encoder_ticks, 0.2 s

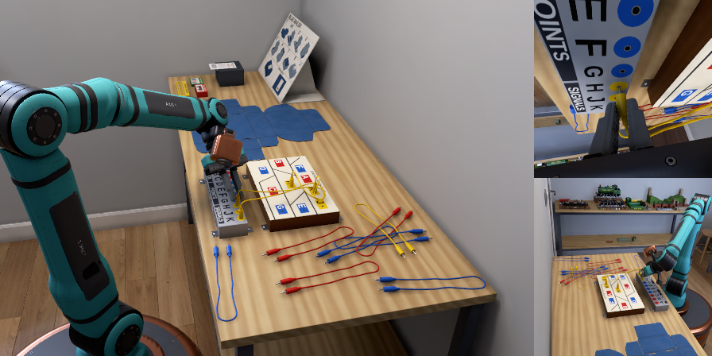R joints -32 -12 127 -36 87 125, 447 89 874, 7 -65 -76, 99 10 0, 12. Camera 20 -980 1604, 37 78 -51, 90 -43 1
1681,1910,3489,1640,3036,3475,12

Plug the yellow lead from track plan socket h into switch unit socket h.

1677,1911,3491,1648,3031,3479,0
